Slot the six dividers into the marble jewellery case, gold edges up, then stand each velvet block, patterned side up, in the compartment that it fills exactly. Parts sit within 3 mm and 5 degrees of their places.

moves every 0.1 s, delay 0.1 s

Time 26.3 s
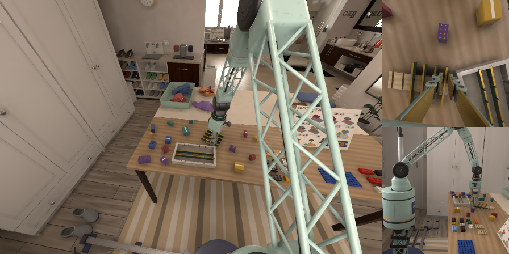C542 R542686411500600500448500414005e546496358

hold
hold
hold
R500495500
R500489500
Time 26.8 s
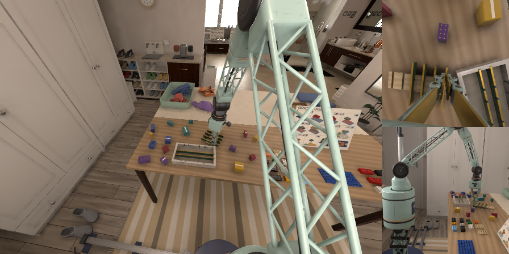C542 R542685411500600500448500414004e546495357

R500482500
R499479500500498500500
R494477498500488500500
R486477496500477500500
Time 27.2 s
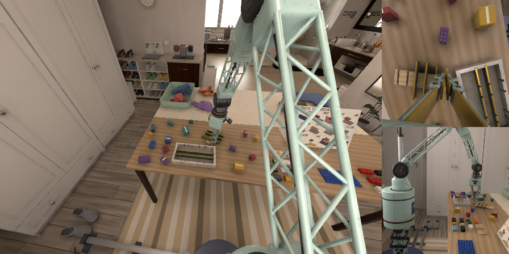C542 R541677411500600500454500411004e545490352

R473483494500468500500
R463492491499462499500
R457499489499459499500
R456501488499459500500
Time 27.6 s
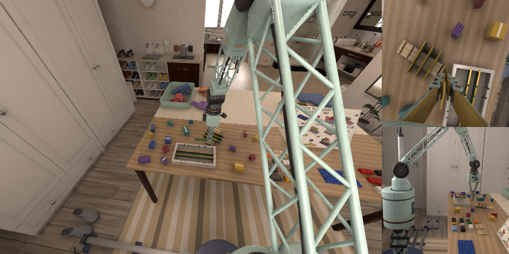C542 R525672407502600500513500401004e536486348

R456501489499460501500
R456501489499460502500
R456501489499460502500
R457502489500460502500
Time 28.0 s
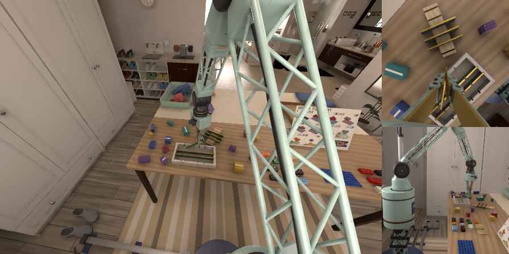C542 R509673403501600500560499420004e523486345

R456502489499460502500
R457501489499461501500
R463501491499466501500
R471502493500472501500
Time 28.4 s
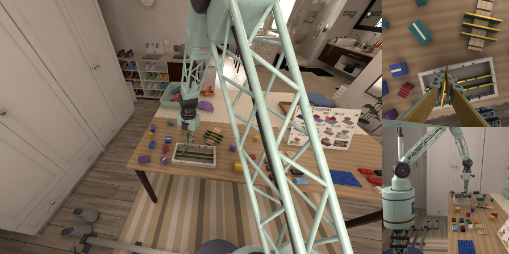C542 R492673399502600500593499464004e512487343

R480504495500480502500
R487505497500487502500
R494505499500492502500
R498503499499496501500
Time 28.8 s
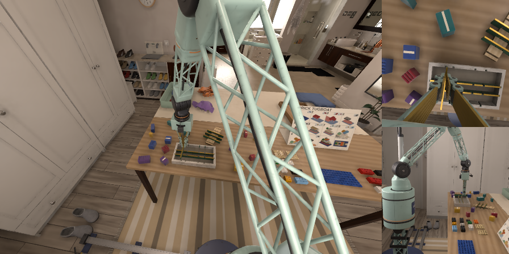C542 R486675397500600500599500487004e508488342

hold
R500501500500500500500
hold
hold
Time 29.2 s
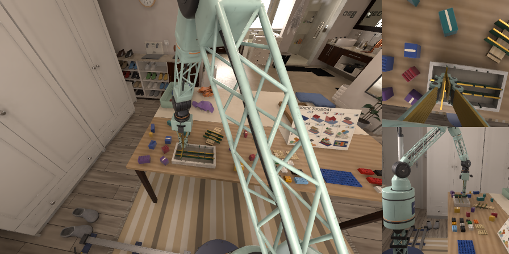C542 R486675397500600500599500487004e508489343

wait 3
R500501500
R500503499
R500504498
R500505499
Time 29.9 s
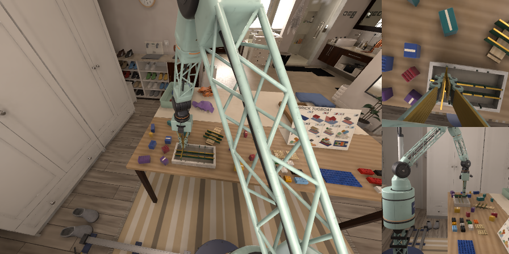C542 R486676397500600500599500487004e508489343

R500505500
R500504500
R500502501
R500501503
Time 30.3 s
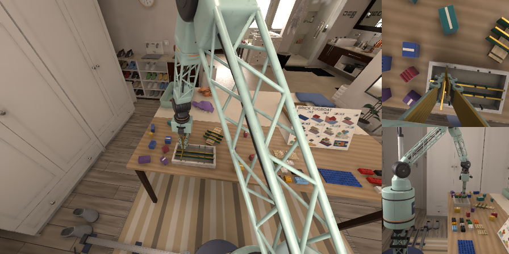C542 R486678397500600499599500487004e508490344

R500502503
R501503502
R500504501
R500505500
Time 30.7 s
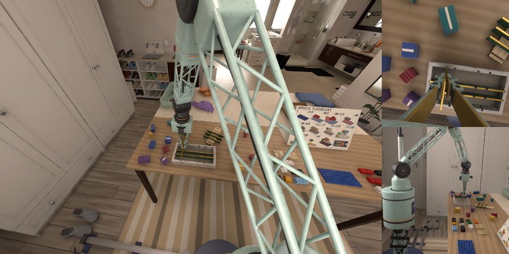C542 R486679397500600500599500487004e507491345

R500506500
R500506499
R500506499
R500506500
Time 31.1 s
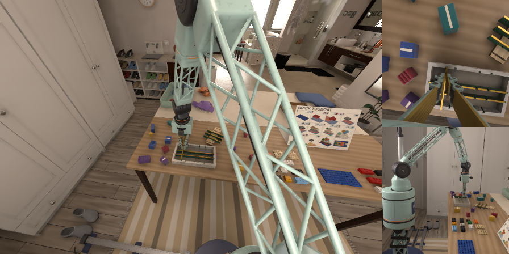C542 R486681397500600500599500487004e507492346

R500507500
R500506500
R500504500
hold
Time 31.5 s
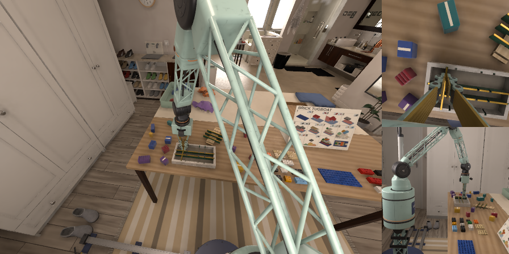C542 R486684397500600500599500487004e506494347

R500501500
hold
hold
R500501500500500500512
hold
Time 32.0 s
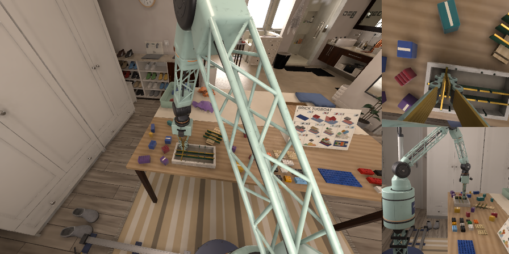C542 R486684397500600500599500487004e506494347

hold
hold
hold
hold
R500495500
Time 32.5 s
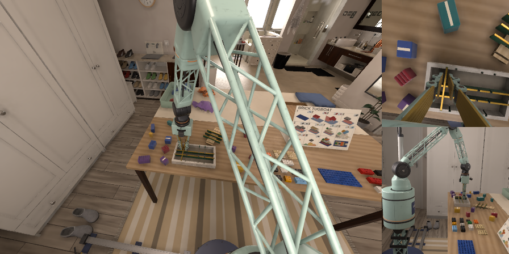C542 R486684397500600500599500487018e506494347

R501485500500499500500
R510479506500493500500
R525480517500481500500
R538487526499472500500
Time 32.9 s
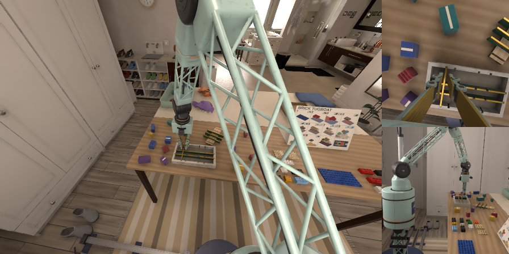C542 R488678399500600501600500495018e511490345

R544495529499469500500
R546501531500468500500
R546503531500468499500
R546501531501468499500
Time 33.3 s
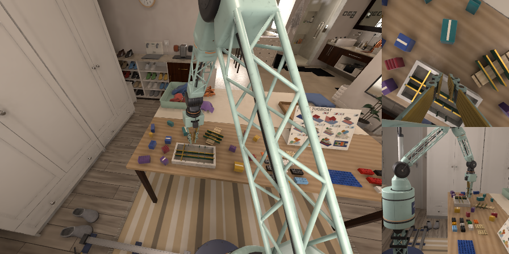C542 R507676411499600499592501539018e525492351

R546502531501468499500
R543503528501471499500
R535502524501476499500
R526501518502482499500
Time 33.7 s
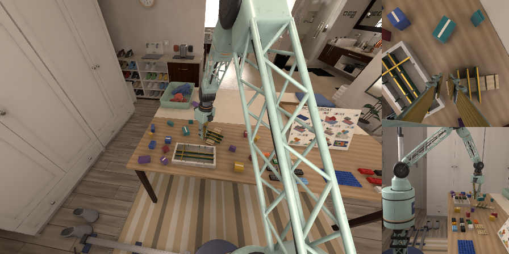C542 R526676424498600498564502577018e536496357

R519502513502487498500
R511503508502491498500
R505503503501495499500
R502502501
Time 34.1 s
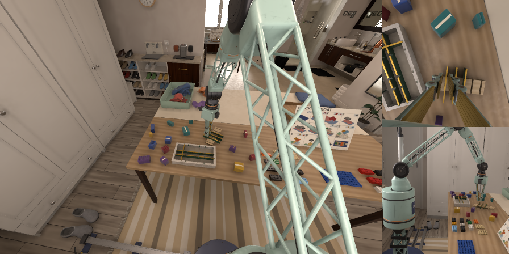C542 R532677428499600499552501585018e540498359

hold
R500500500
hold
hold
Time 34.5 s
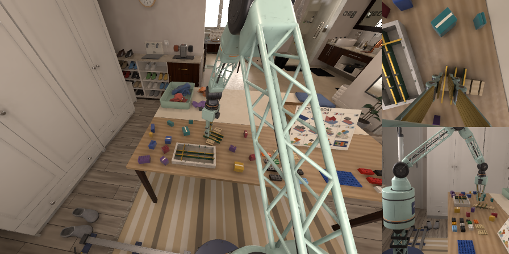C542 R532678428500600500552501586018e540498359

hold
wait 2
R500508500
R500515500
R500519500
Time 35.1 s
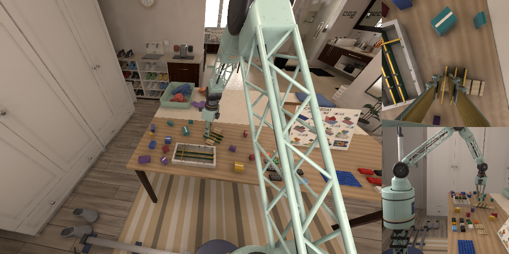C542 R532681428500600500552501586018e539500360

R500515499
R500510499
R500506500
R500502500
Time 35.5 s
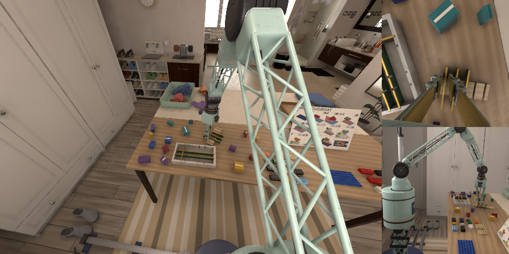C542 R532685428500600500552501586018e539503363

hold
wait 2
R500500500500500500482
hold
hold
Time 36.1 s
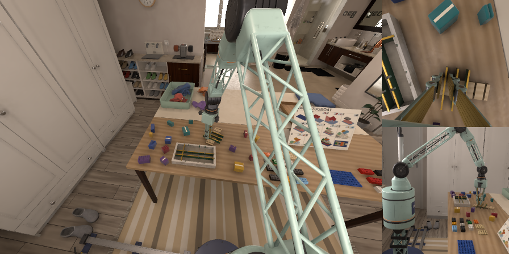C542 R532686428500600500552500586018e539503363

hold
hold
hold
R500497500
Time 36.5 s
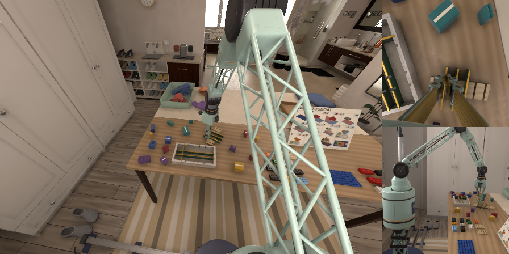C542 R532686428500600500552500586004e539503363

R500490500
R500482500
R500475500
R496474496500505500500
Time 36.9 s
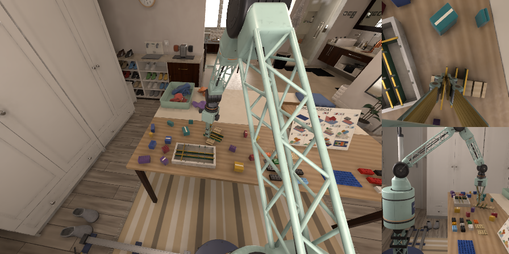C542 R532679428500600500552500586004e540498359

R487476490499514500500
R476484481499523499500
R465494473499529499500
R458500466499533500500
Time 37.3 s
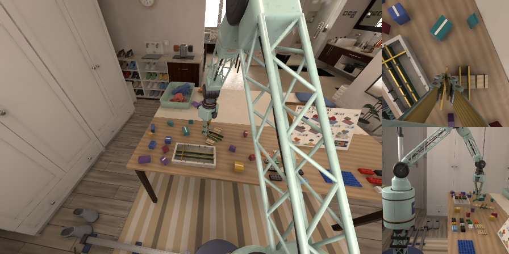C542 R523672421500600500575500566004e534491353

R456502465499534501500
R457501465499533501500
R457502466499533501500
R461502468499531501500
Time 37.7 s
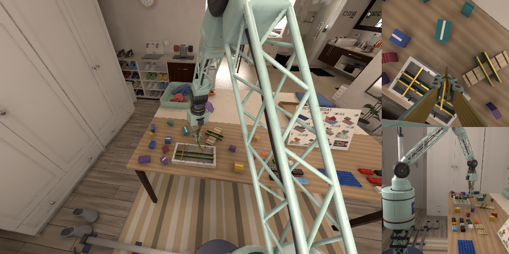C542 R503673404501600501598499517004e521487346

R467502473499526501500
R475503480498520502500
R483504487499514502500
R490505493499509502500
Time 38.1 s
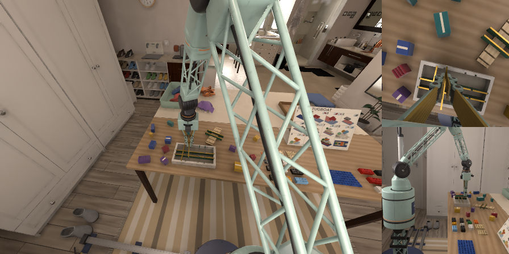C542 R494674397501600501600499492004e513486342

R496505497499505501500
hold
R500501500
hold
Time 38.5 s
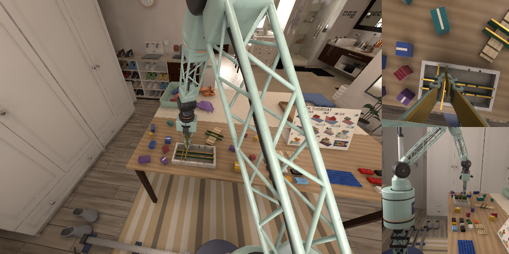C542 R493675396500600500599500488004e512487343

hold
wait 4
R500501500
R500503499500501500500
R500505499
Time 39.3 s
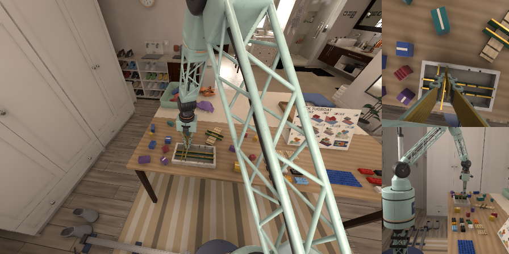C542 R493676396500600500599500487004e512488343

R500506499
R500505499
R500504500
R500502501
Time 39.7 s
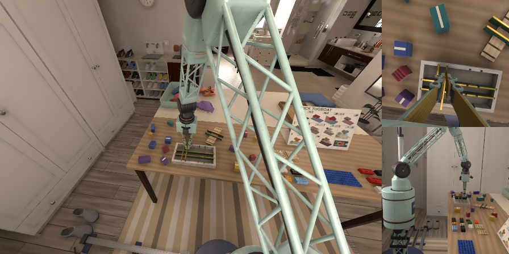C542 R493678396500600500599500487004e512489344

R501502503
R501502503
R500503502
R500504501
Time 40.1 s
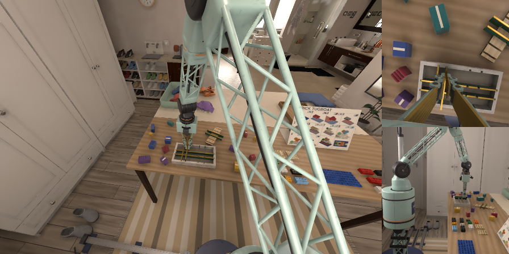C542 R493679396500600500599500487004e512490345

R500506501
R500506500
R499506500
R499506500
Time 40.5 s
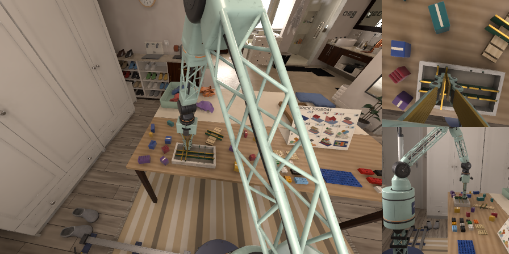C542 R493681396500600500599500487004e511491346

R500506500
R500506500
R500505500
R500504500
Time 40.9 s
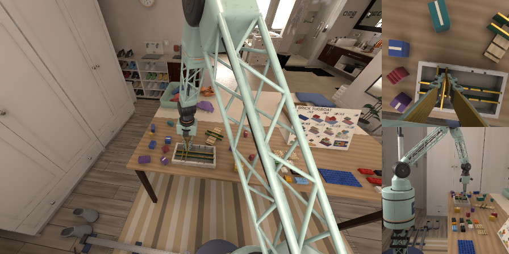C542 R493683396500600500599500487004e511493348

hold
hold
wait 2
R500501500500500500512
hold
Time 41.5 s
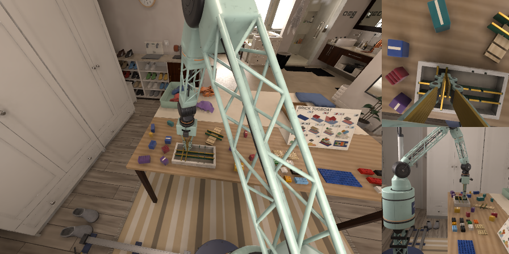C542 R493684396500600500599500487004e511493348

hold
hold
R500495500
R501485500500499500500
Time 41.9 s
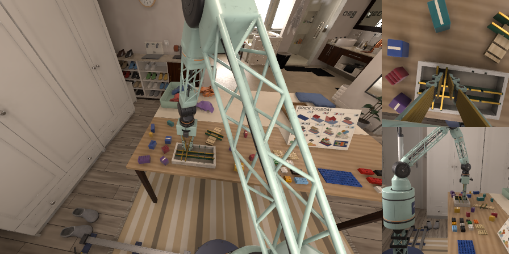C542 R493684396500600500599500487018e511492348

R510478508500493500500
R524480522500481500500
R536488533499472500500
R542496538499469500500
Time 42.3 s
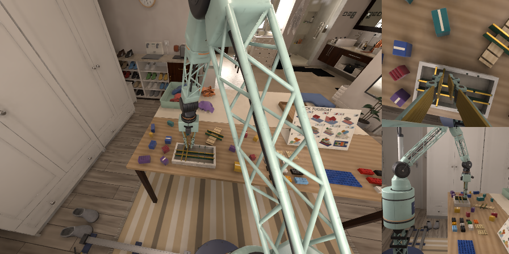C542 R501676404500600500599500511018e519489347

R544500539500468500500
R544502540501468500500
R544502539501468499500
R544503539501468499500
